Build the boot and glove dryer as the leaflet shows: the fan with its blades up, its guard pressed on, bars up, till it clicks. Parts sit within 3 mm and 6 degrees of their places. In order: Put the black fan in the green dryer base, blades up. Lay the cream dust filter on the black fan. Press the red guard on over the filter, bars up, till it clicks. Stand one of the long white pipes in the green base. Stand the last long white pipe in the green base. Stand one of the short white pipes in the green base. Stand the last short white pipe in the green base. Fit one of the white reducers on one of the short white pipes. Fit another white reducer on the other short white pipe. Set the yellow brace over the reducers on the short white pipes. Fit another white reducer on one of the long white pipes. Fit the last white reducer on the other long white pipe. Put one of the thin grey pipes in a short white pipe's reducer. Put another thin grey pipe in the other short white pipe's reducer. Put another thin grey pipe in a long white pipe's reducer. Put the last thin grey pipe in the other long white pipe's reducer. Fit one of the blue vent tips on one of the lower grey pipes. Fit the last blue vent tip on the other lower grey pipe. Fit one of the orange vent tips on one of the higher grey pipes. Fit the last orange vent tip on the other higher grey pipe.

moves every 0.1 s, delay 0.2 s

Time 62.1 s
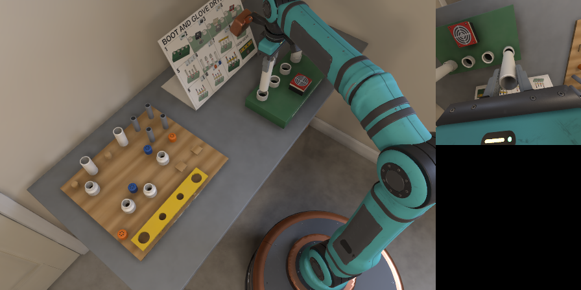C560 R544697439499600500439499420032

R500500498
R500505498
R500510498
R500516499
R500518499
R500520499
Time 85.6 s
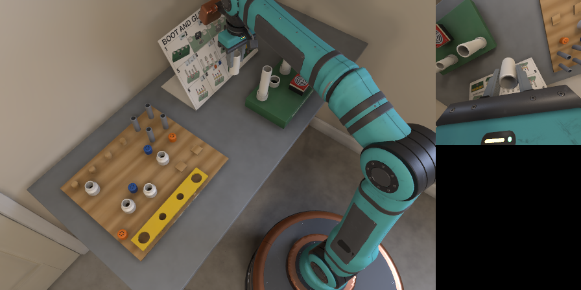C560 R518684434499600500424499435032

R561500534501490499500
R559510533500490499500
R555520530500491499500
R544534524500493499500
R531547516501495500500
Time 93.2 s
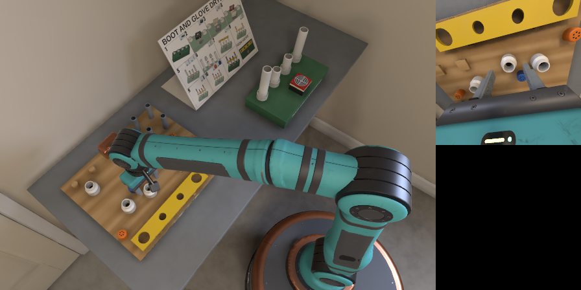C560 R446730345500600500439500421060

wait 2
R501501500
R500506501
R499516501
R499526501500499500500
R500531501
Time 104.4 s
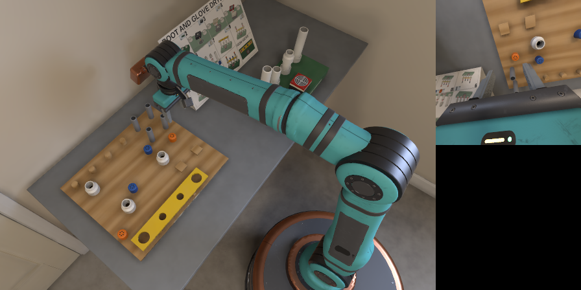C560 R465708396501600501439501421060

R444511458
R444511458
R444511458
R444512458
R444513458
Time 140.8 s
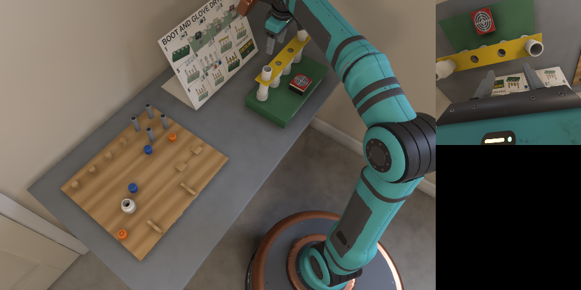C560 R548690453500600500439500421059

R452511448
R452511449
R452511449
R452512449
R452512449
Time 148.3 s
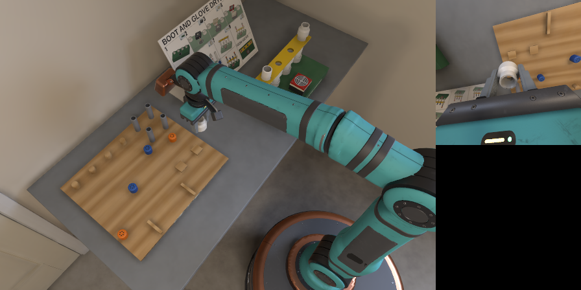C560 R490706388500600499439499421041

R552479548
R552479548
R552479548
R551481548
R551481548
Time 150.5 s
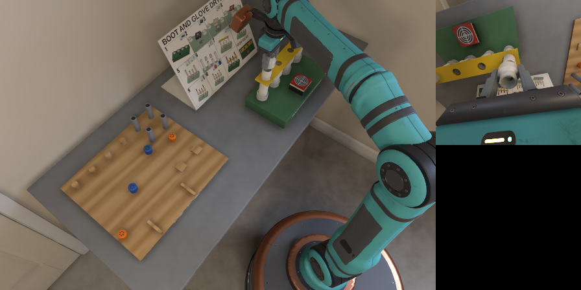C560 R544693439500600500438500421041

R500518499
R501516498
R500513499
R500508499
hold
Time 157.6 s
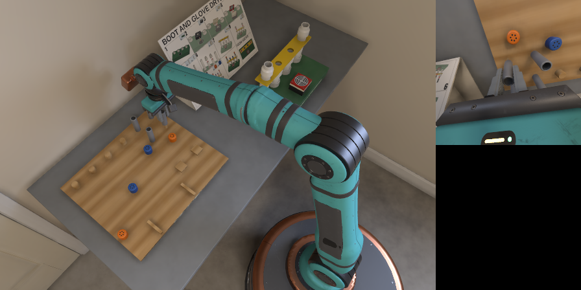C560 R453728410499600500439500421020

R529437515
R541445521
R550454525
R556464529
R559472532
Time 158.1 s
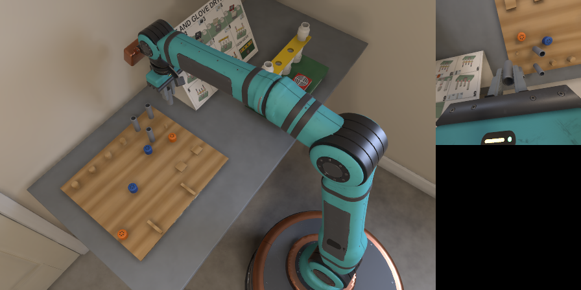C560 R463702415499600500439500421020

R562479533500500499500
R563484533
R564488533
R564491533
R565494534
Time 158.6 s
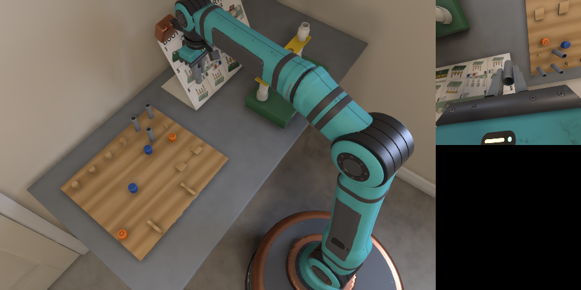C560 R488692429499600500439499421020

R565494533
R565495533
R564494533
R564495534
R564495534
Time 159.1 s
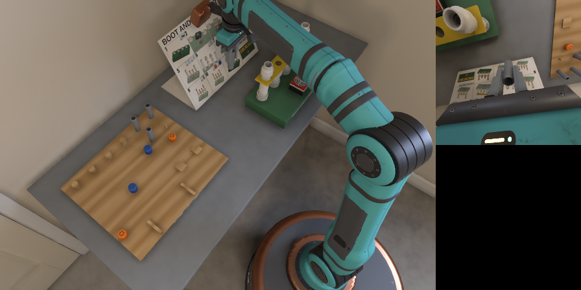C560 R515690443499600500439499421020

R564496534
R564496533
R564497533
R564498533
R560500531
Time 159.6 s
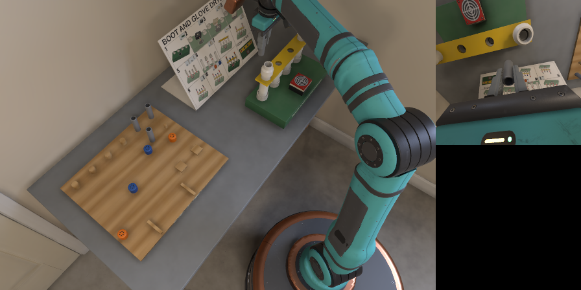C560 R542688457499600500439499421020

R554502528
R544506522
R534509517
R522511510
R511511505
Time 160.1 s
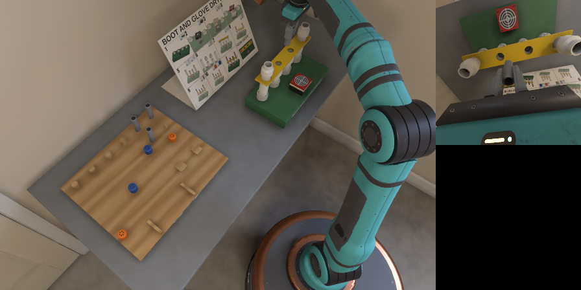C560 R566690470499600500439499421020

R503508501
hold
hold
hold
hold
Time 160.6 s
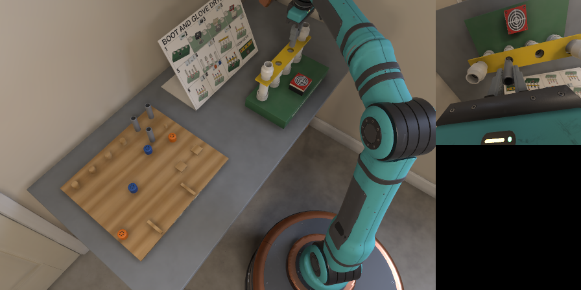C560 R570694472500600500439500421020

R500502498
R499507497
R499513497
R499517498
R500519499
R500520499
R500518498
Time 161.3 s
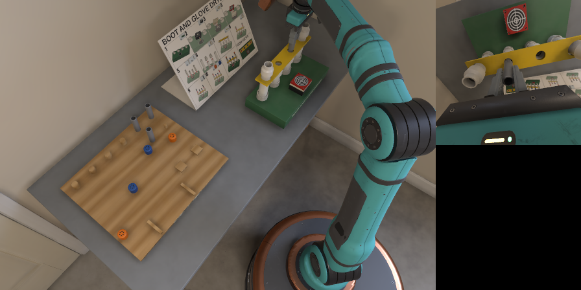C560 R569698472500600500439500421020

R500514498
R500509498
hold
hold
R500500499500501500519
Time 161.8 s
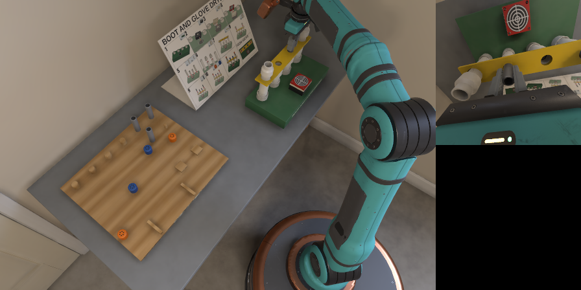C560 R570705472500600500439500421020

hold
hold
hold
hold
R499494499
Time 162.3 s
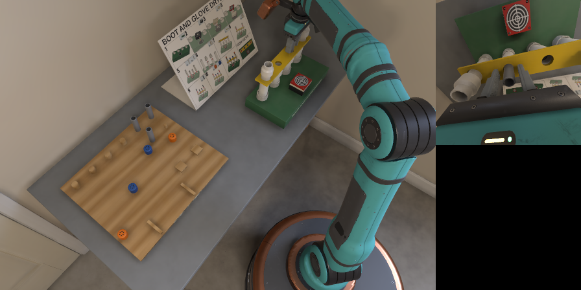C560 R570706472500600500438500421039

R499489499
R499477499
R499466498
R493456494
R484451489
R469456480
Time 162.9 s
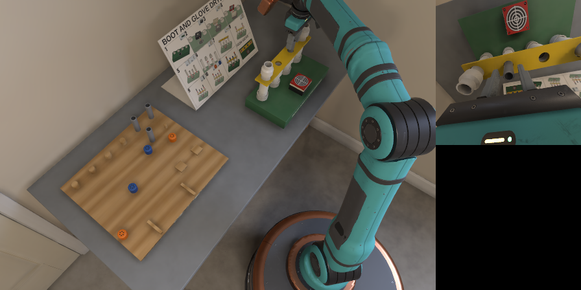C560 R569700472500600500438500421039

R457465473
R447478467
R443488464
R441496463
R441501463
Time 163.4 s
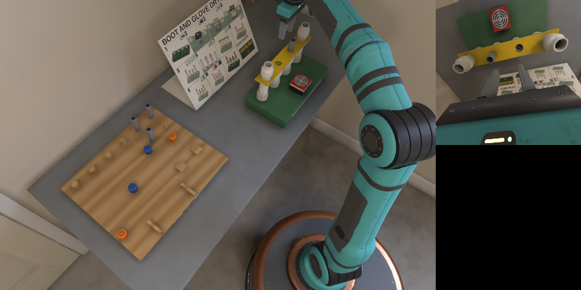C560 R556684464500600500438500421039

R441505463
R441508463
R441510463
R442510463
R442511464
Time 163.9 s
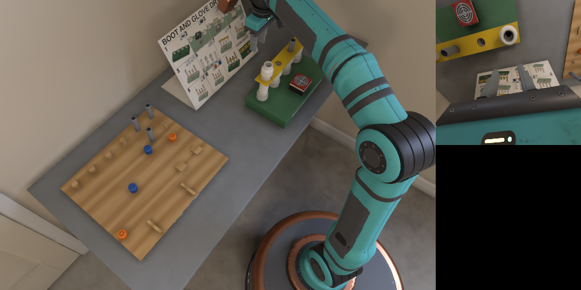C560 R532685449500600500438500421039

R442511464
R442511464
R442512464
R442512464
R442511464
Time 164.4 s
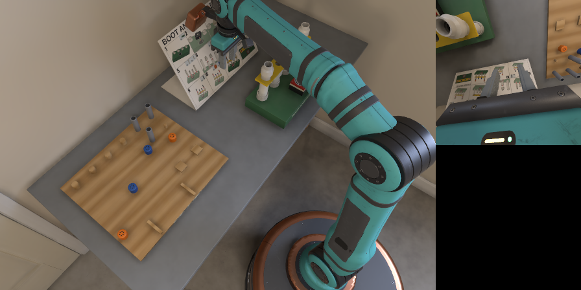C560 R507689434500600500438501421039

R442511464
R443512464
R443514464
R443515465
R444516465
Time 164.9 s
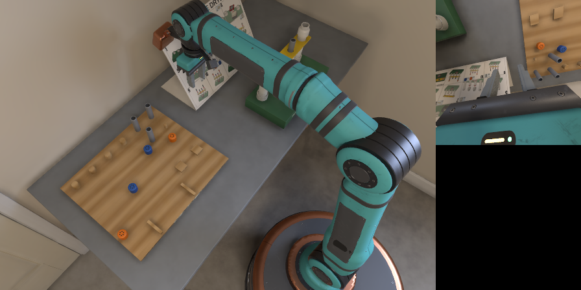C560 R482695419500600500438501421039

R444519466
R446523467
R449526468
R455530472
R464532477
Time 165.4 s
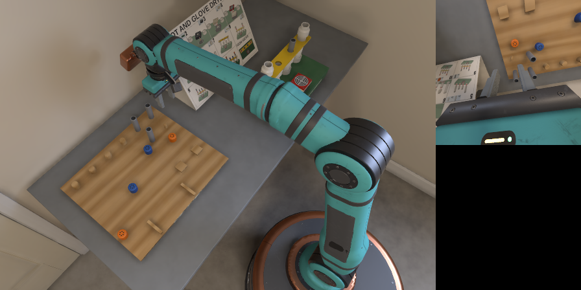C560 R458703405500600500438501421039

R475532484
R485530490
R493524495
R498517497
R500509499
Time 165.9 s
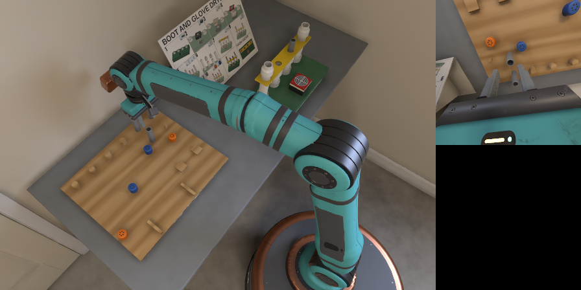C560 R442716396500600500438500421039

hold
hold
hold
hold
R502501500
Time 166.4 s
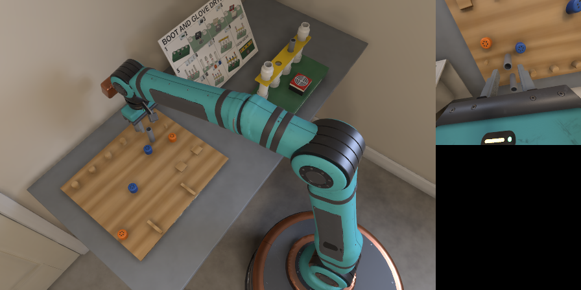C560 R441721395500600500438500421039

R502506500500499500500
R502515500
R502525501
R501529501
R502529500
R501522500
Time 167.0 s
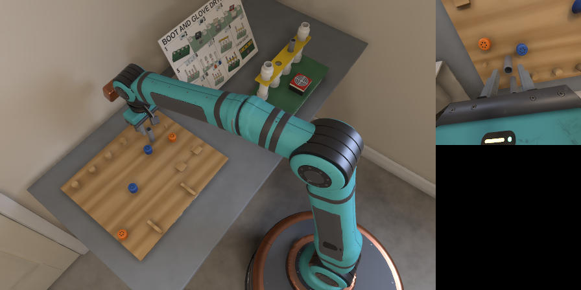C560 R442727395500600500439500421039

R501515500
R501508500
hold
hold
hold
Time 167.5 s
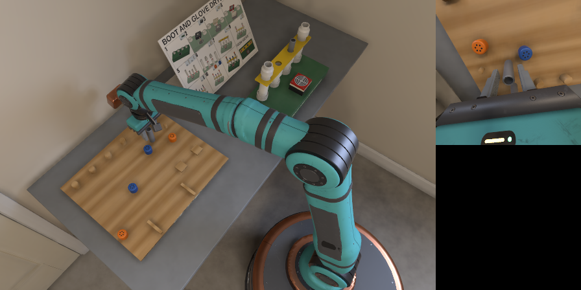C560 R442736396500600500439500421039

R501498500500500500474
hold
hold
hold
hold
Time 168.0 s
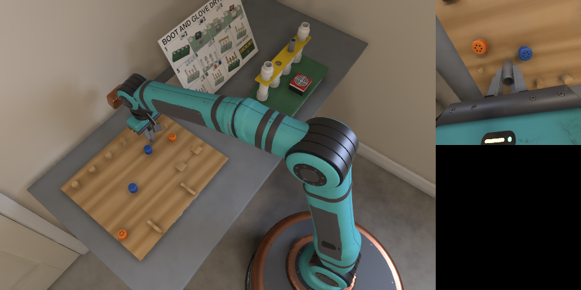C560 R442736396500600500439500421020

hold
R501497500500500501490
R501494500
R501489500
R502477500500500500500
R503464501
R507450506
R513441512
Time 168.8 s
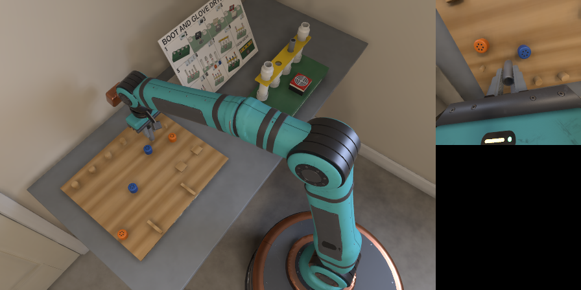C560 R442732396500600500439500421020

R522439521
R530442528
R538451535
R544459539
R549467541
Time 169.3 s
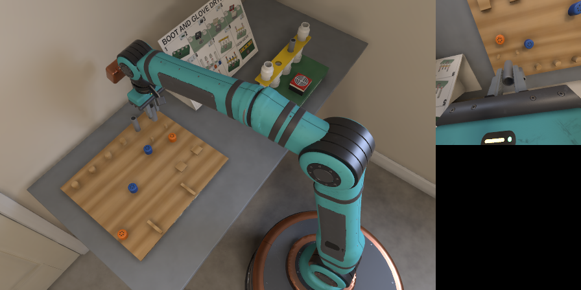C560 R449708403500600500439500421020

R552472541
R554478541
R557481541
R559485539
R560487538
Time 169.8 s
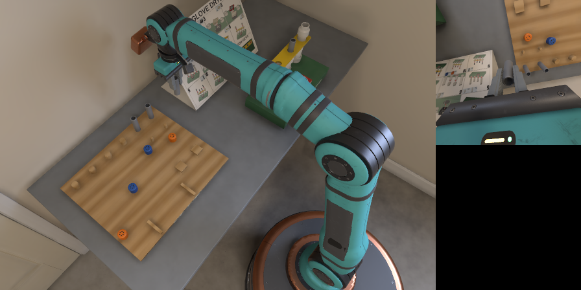C560 R470696420499600500439499421020

R561489536
R562489534
R564489531
R565489529
R566489527
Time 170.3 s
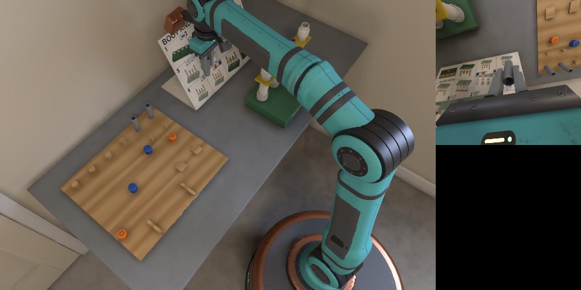C560 R495691436499600500439499421020

R566490526
R567490524
R567492522
R568494519
R568497517
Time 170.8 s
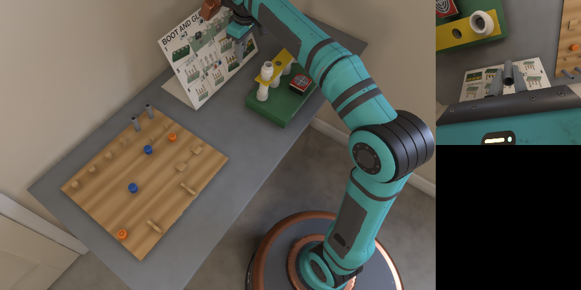C560 R523687447499600500439499421020

R564500514
R558504511
R546510507
R533515504
R519517502
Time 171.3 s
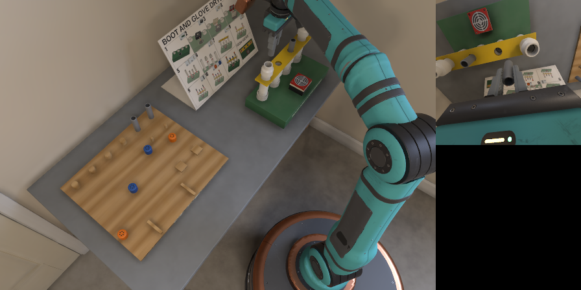C560 R550687454499600500439499421020

R509514500
R503509499
hold
hold
hold
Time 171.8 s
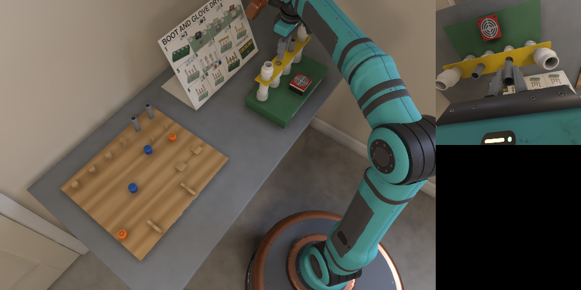C560 R557693455500600500439500421020

R499500499
R499504498
R499510498
R499515498
R500518498
R500520498
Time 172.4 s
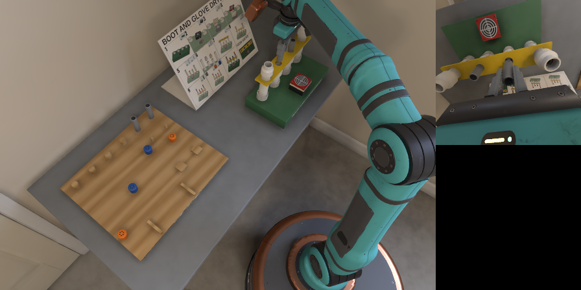C560 R557696455500600500439500421020

R500519498
R500516499
R500512499
hold
hold
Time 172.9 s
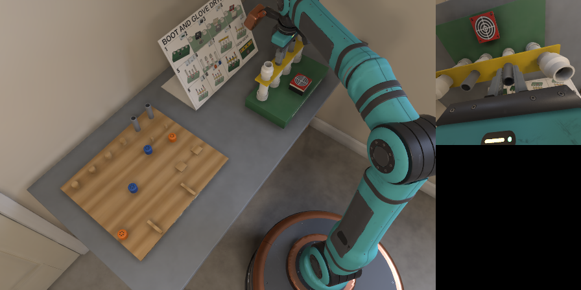C560 R557703455500600500439500421020

hold
R500500499500500500519
hold
hold
hold
R500496498
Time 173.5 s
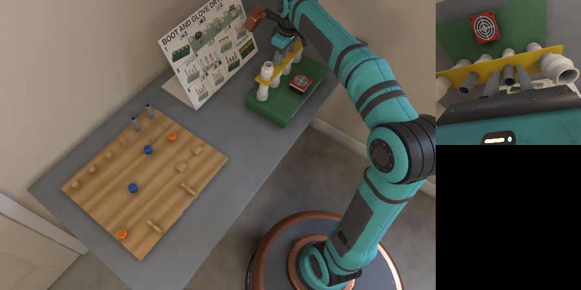C560 R557705455500600500439500421039

R500491499
R499483499
R498471499
R494463496500501500500
R482459492500504500500
